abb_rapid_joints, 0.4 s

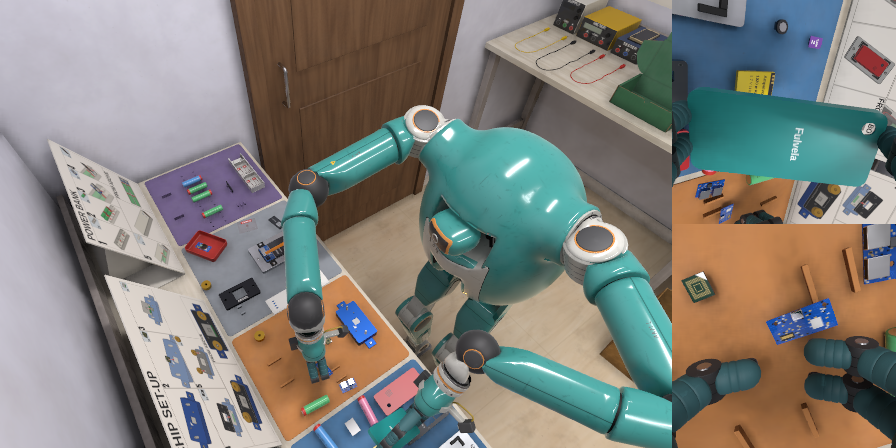R joints 92 31 -75 71 87 -82 -10, 544 -26 26, 0 6 -100, 36 93 6, 25, tips 0 -22 129, 12 20 131, -12 20 130. L joints 86 77 -73 127 -125 69 83, 516 217 129, 61 -4 -79, 79 8 61, 120, tips 0 70 145, 12 -66 147, -12 -68 147. Torso joints 466. Base. Camera 736 304 1008, -39 -50 -78, -79 62 0
T_ROB_R: MoveAbsJ [92.4,31.1,-74.5,70.9,87.2,-81.7,-10.3], vmax, fine, tool0;
T_ROB_R: g_MoveTo 24.8;
T_ROB_R: Set_thumb [0.0,-22.3,129.2];
T_ROB_R: Set_index [11.5,19.5,130.7];
T_ROB_R: Set_middle [-11.5,19.5,130.5];
T_ROB_L: MoveAbsJ [86.1,77.1,-72.6,127.4,-125.4,69.0,83.4], vmax, fine, tool0;
T_ROB_L: g_MoveTo 119.7;
T_ROB_L: Set_thumb [0.0,70.0,145.2];
T_ROB_L: Set_index [11.5,-65.6,147.3];
T_ROB_L: Set_middle [-11.5,-67.9,146.7];
Set_torso [465.9];
Set_base [0.0,0.0,0.0];

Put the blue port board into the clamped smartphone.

T_ROB_R: MoveAbsJ [92.0,31.9,-74.6,72.2,88.0,-80.1,6.2], vmax, fine, tool0;
T_ROB_R: Set_thumb [0.0,-21.5,129.5];
T_ROB_R: Set_index [11.5,20.5,130.0];
T_ROB_R: Set_middle [-11.5,20.8,130.2];
T_ROB_L: MoveAbsJ [86.0,77.0,-72.6,127.3,-125.5,68.9,83.4], vmax, fine, tool0;
T_ROB_L: g_MoveTo 104.5;
T_ROB_L: Set_thumb [0.0,57.5,148.2];
T_ROB_L: Set_index [11.5,-54.7,149.4];
T_ROB_L: Set_middle [-11.5,-59.9,148.7];
